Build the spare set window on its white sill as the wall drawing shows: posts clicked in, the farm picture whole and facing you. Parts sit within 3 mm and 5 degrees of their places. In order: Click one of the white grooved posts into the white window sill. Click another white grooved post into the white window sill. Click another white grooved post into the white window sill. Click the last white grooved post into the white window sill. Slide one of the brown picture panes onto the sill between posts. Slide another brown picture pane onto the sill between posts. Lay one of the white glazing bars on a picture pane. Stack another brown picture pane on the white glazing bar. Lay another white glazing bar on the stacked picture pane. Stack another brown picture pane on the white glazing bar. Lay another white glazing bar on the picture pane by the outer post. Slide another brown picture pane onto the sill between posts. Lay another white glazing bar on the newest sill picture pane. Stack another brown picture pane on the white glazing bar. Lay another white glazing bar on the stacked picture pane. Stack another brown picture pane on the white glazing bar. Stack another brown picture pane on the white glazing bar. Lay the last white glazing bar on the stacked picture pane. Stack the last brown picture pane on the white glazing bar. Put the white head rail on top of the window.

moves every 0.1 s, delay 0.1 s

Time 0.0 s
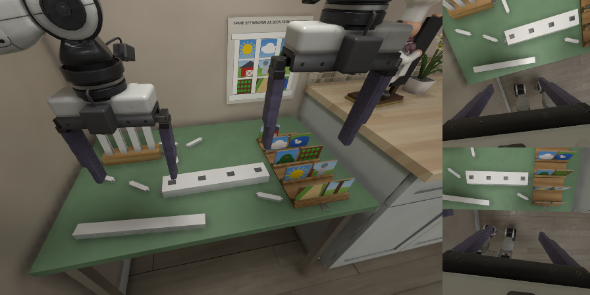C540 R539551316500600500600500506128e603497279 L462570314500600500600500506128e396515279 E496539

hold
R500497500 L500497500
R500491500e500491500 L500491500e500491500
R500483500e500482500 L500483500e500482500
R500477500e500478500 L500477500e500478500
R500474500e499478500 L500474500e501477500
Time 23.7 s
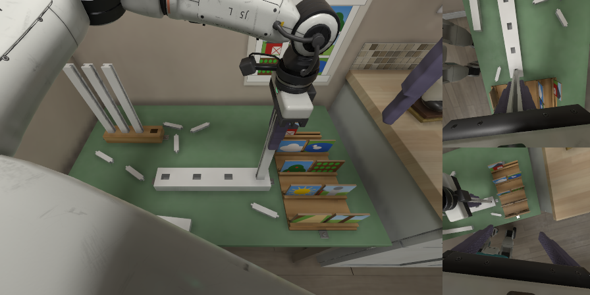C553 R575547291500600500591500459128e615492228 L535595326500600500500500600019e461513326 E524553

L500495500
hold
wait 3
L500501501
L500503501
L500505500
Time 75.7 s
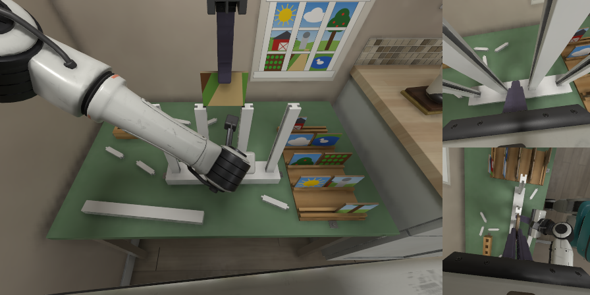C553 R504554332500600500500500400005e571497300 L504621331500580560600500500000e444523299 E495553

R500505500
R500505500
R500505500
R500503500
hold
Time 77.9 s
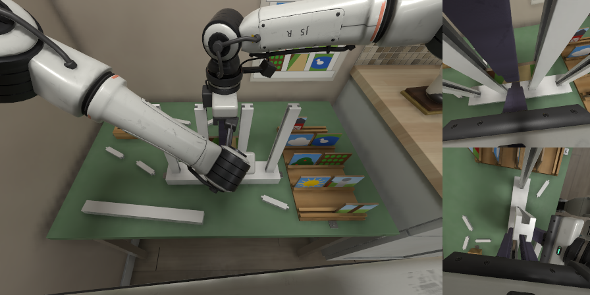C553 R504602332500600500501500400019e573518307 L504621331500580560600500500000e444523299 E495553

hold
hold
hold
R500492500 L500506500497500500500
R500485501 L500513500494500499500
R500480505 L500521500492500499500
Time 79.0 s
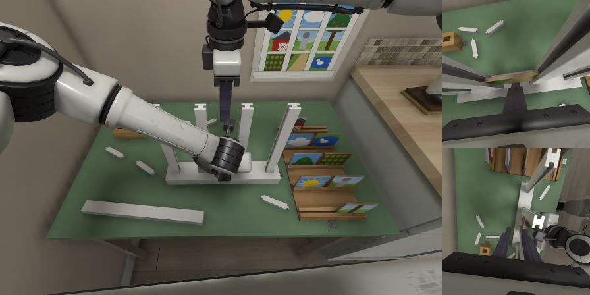C553 R506581345500600500501500400030e570511306 L504637331500591542600500500000e443532300 E495553

R532476526 L500507494
R544490518 L500502490
R550506509e536500493 L501498485500500500500
R551517500 L500496482
R550523494 L497494484
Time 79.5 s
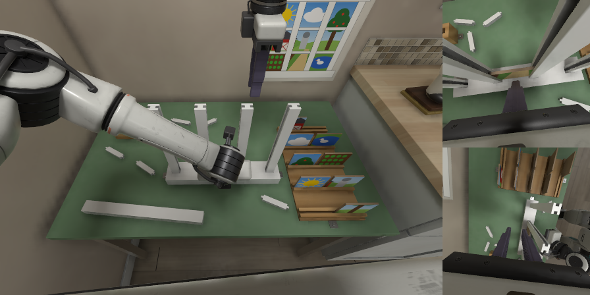C553 R529578353499600500501500400030e585510302 L504638324500591541600500500000e443532300 E495553

R549526492 L491490489501500500500e496489499
R549527492e540513485 L479485493503500500500
R549527492e538511483 L467480496503500500500
R548526492e534510482 L459476499504500500500
R548528491 L457476499504500500500
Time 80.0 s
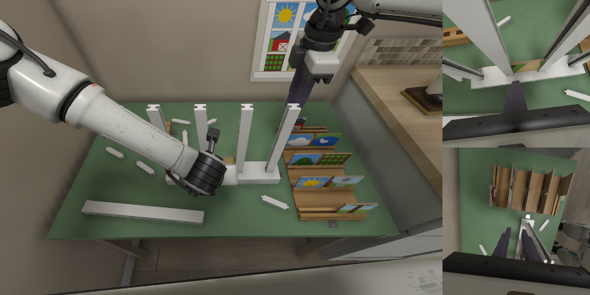C553 R556593348499600500501500400030e607517293 L490629321500589546600499500000e432523299 E495553

R549526492 L463479502503500501500
R549526492 L473484505503500501500
R548527492 L484491509504499501500
R548528492 L493496513504499500500
R547529492 L499498516506500500500
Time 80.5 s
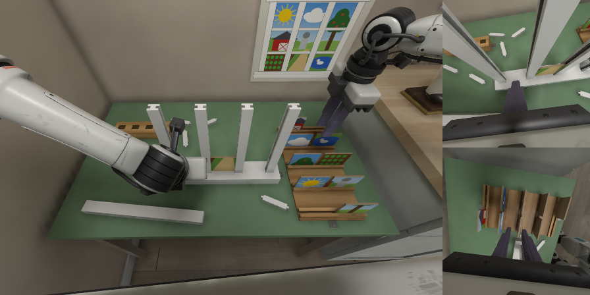C553 R583608343499600500501500400030e622526281 L478621325500585552600499500000e419516295 E495553

R544529492e515509482 L500499516507500501500
R535527494 L500499514506500501500
R524524496 L500499511505500500500
R513519498
R504513500 L500500501
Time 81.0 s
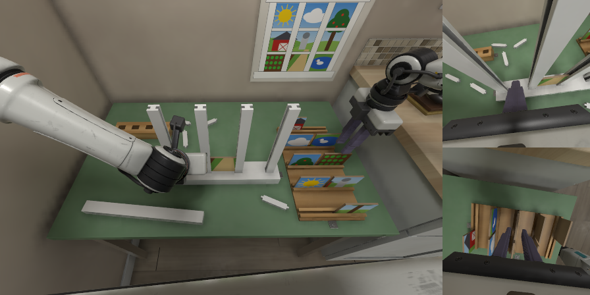C553 R599622340499600500501500400030e627531275 L478621331500580560600500500000e421519296 E495553

R500507500
hold
hold
hold
R499505500
R499511500
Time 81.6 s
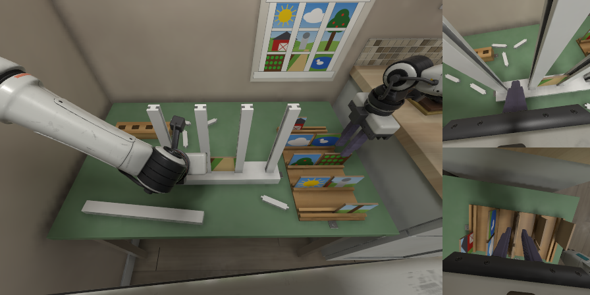C553 R599624340500600500501500400030e627531275 L478621331500580560600500500000e421519296 E495553

R500516500
R500518500500501500470
R500515499
R499509500
R500504500
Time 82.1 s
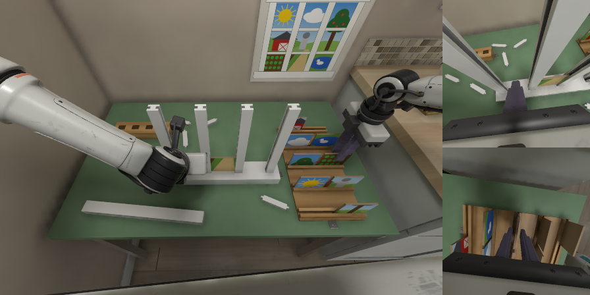C553 R599632340500600500500500400005e625534277 L478621331500580560600500500000e421519296 E495553

R500502500
hold
hold
hold
L500500501
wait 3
R500494500
R500485500
R500468500
R499455500
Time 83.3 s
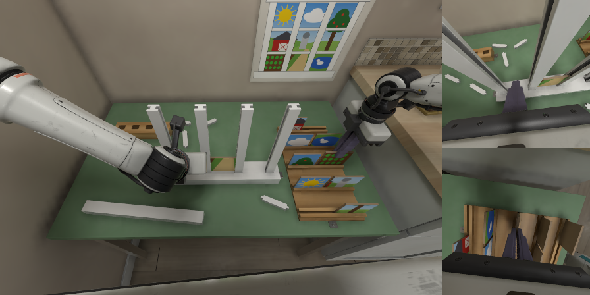C553 R599627340500600500500500400005e627532275 L478621331500580560600500500000e421519295 E495553

R500448500e504483492
R500446500e503481492
R500444499
R500445499
R500445500
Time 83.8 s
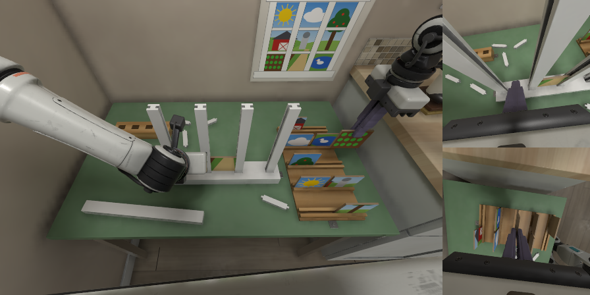C553 R599598340500600500500500400005e628523271 L478621331500580560600500500000e421518295 E495553

R499445500
R494446500
R489447500500500499500
R480450499e488478509
R471454498e485476510
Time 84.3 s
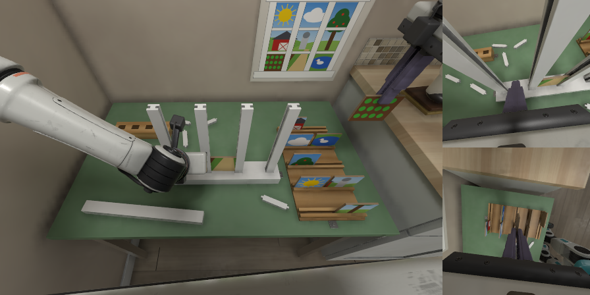C553 R595568340500600500500500400005e625514273 L478621331500580560600500500000e420518295 E495553

R462462497e482478513
R455471497e480481515
R450480497e479483516
R447486496e477485517
R445492496e475487517
